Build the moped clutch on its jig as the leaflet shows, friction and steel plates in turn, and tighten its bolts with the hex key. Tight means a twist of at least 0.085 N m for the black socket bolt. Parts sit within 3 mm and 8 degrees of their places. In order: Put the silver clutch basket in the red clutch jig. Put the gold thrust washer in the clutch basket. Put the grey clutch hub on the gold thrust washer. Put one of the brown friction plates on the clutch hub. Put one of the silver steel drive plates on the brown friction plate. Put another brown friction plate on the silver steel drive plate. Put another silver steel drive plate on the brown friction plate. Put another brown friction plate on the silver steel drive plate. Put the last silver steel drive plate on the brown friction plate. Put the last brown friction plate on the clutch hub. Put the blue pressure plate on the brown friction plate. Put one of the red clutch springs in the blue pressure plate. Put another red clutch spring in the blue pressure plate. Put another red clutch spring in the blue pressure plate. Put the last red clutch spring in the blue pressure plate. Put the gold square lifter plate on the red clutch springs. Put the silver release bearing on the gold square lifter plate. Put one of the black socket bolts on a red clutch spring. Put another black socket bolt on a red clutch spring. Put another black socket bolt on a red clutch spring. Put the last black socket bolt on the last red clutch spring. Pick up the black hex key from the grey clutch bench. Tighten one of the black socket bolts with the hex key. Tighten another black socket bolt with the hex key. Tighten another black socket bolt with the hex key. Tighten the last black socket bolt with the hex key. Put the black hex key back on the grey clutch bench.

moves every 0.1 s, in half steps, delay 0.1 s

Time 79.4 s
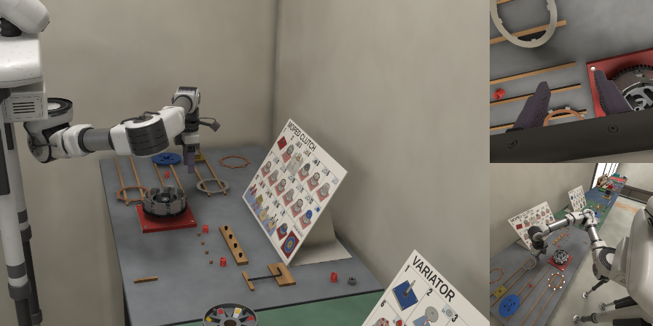C524 R463703697500600499529500404058e447642607

R550522608
R550524608
R553524607
R553526607
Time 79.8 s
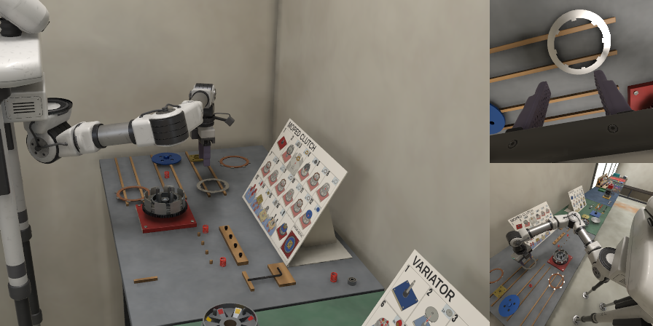C524 R474707720500600500529500404058e457645631

R551528606
R551530606
R551534606500500500500
R550536604
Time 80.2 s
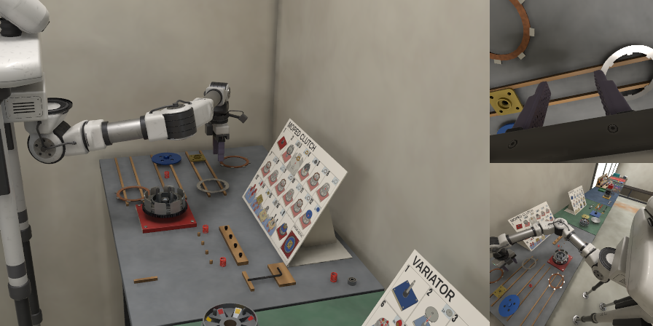C524 R484712744500600500529500404058e459650656

R548540598
R546540590
R533538566
R520532541
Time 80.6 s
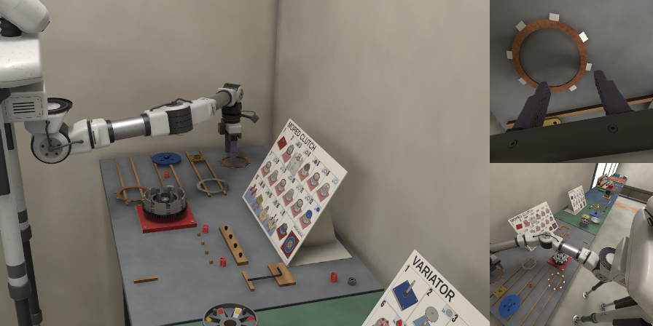C524 R494720765499600500529500404058e453658685

R514518518
hold
hold
hold
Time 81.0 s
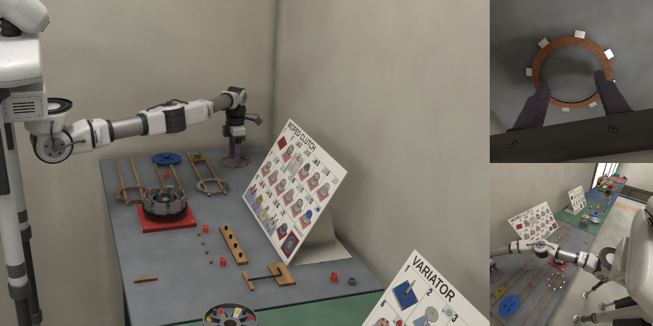C524 R497724771499600500529500404058e449662694

R500512500
R500522500
R500522500
R500516500
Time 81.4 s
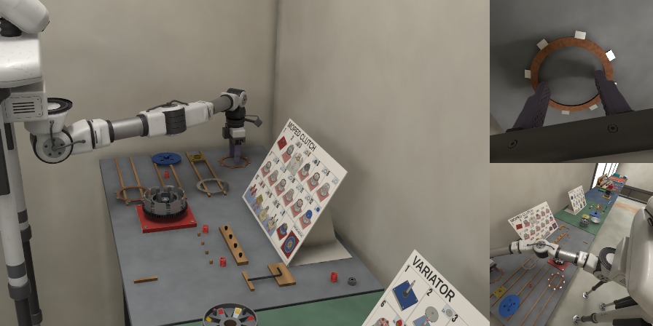C524 R497726771500600500529500404058e449663694

R500510500
hold
hold
R500502500500500500513
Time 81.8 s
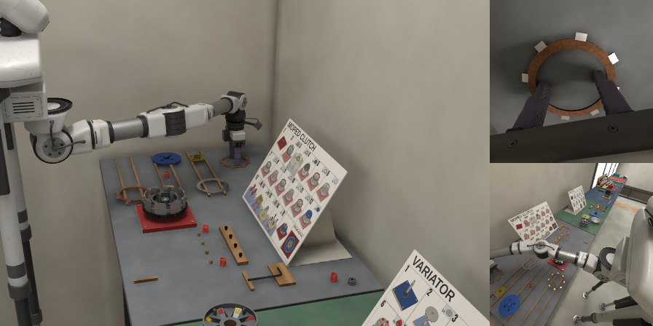C524 R497728771500600500529500404057e449664694

hold
hold
hold
R500502500498500499500
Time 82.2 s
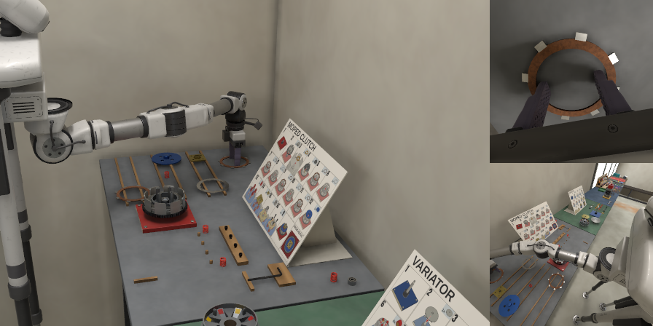C524 R497728771500600501529501404063e449664694

hold
hold
hold
R495486491
R490470480
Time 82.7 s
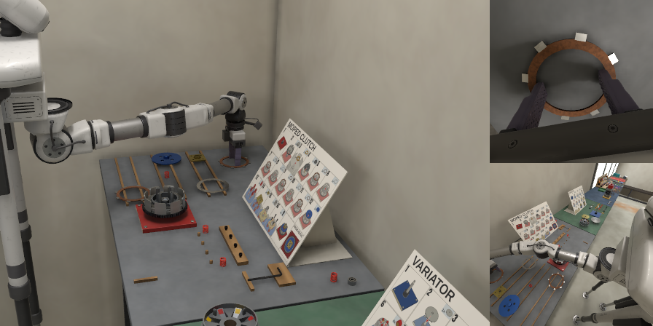C524 R497728771500600500529500404068e449664694

R479456450
R464454421
R456456402
R450458395502500501500e528468363
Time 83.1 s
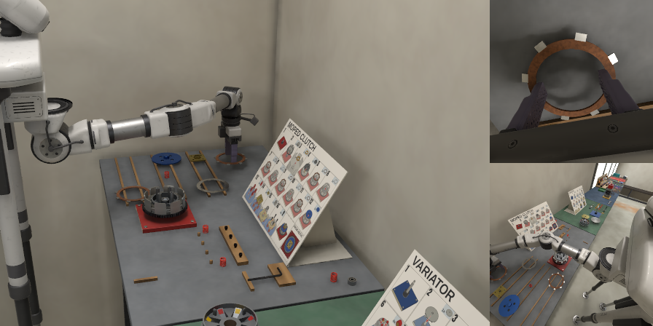C524 R492721761501600500529500404067e456657678

R448462391502498501500
R447466388499496502500
R447468388499492502500
R449470389499488502500
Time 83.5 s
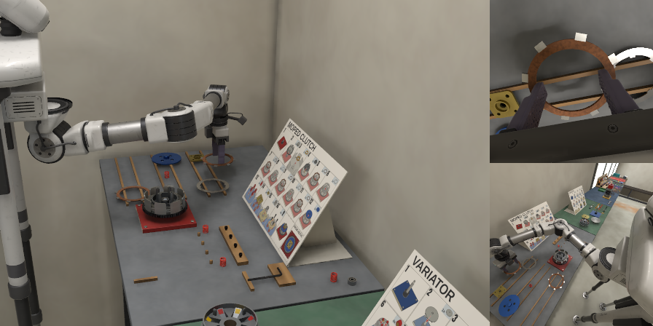C524 R482713738501600501531500405068e460650649

R449470389499486502500
R447472388499486502500
R447474388499484502500
R448476387499482502500
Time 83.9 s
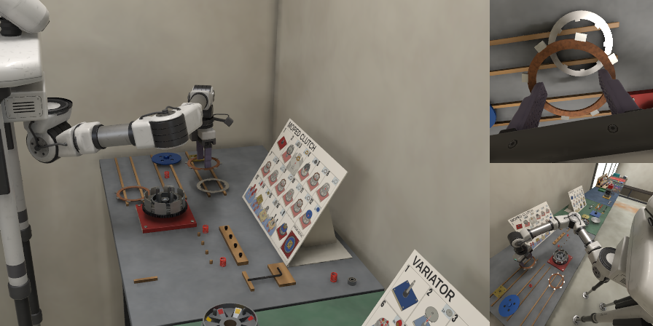C524 R471707714501600501540500408068e455645624

R448480387499480502500
R448482387499480502500e436504392
R448484387499480502500e426510394
R448488387499480502500e415512395
